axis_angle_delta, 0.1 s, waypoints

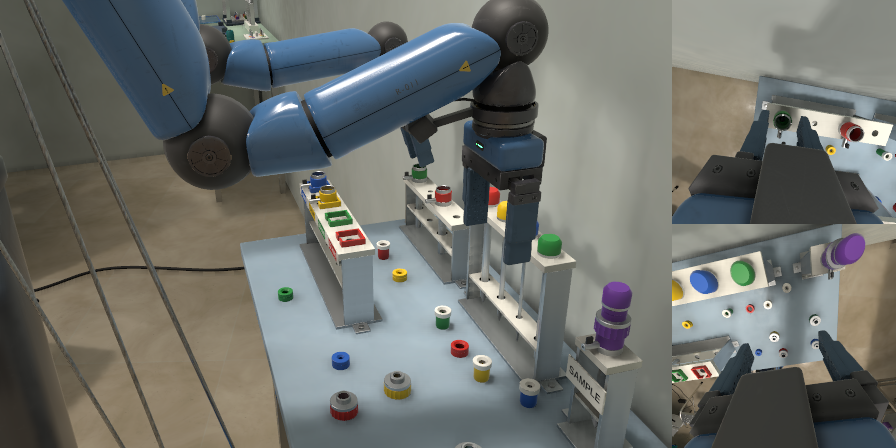R 519 -276 248, 0 0 -100, 0 -100 0, 94. L 619 226 165, 30 0 -95, 0 -100 0, 42. Base. Camera 192 -887 584, 20 88 -43, 97 -24 -4

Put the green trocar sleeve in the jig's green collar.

right position: 0.0 0.0 0.0
left position: 0.0 0.0 -1.6; rotation: 0.09 0.28 0.96 0.2
base: 0.0 0.0 0.0
